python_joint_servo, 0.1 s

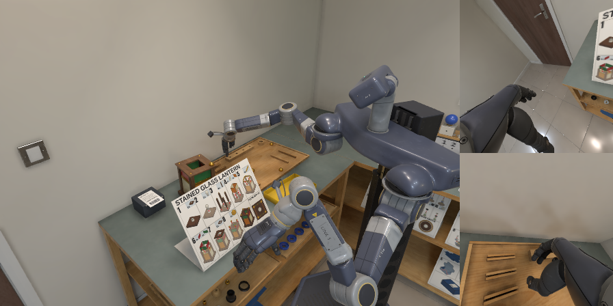R joints 80 92 -104 63 60 -74 88, 400 -699 115, 0 0 -100, -12 -99 0, 32, tips 15 23 124, 23 70 125, 6 71 125, -10 40 66, -22 39 60. L joints 28 69 -32 98 36 -115 25, 535 210 295, 0 0 -100, -100 0 0, 96, tips 15 12 123, 21 -106 124, 4 -106 125, -13 -107 122, -28 -104 102. Torso joints 512. Base. Camera 733 759 963, -20 -84 -49, -96 26 -4
right.servo_j([1.401, 1.599, -1.809, 1.095, 1.046, -1.288, 1.533])
right.gripper.move(0.032)
right.move_thumb(0.015, 0.023, 0.124)
right.move_index(0.023, 0.070, 0.125)
right.move_middle(0.006, 0.071, 0.125)
right.move_ring(-0.010, 0.040, 0.066)
right.move_little(-0.022, 0.039, 0.060)
left.servo_j([0.490, 1.200, -0.560, 1.711, 0.629, -2.009, 0.436])
left.gripper.move(0.096)
left.move_thumb(0.015, 0.012, 0.123)
left.move_index(0.021, -0.106, 0.124)
left.move_middle(0.004, -0.106, 0.125)
left.move_ring(-0.013, -0.107, 0.122)
left.move_little(-0.028, -0.104, 0.102)
torso.move(0.512)
base.move(0.000, 0.000, 0.000)

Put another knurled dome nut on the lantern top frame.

right.servo_j([1.473, 1.601, -1.821, 1.027, 1.072, -1.244, 1.469])
right.move_little(-0.021, 0.039, 0.060)
left.servo_j([0.487, 1.209, -0.556, 1.706, 0.633, -2.013, 0.436])
torso.move(0.509)
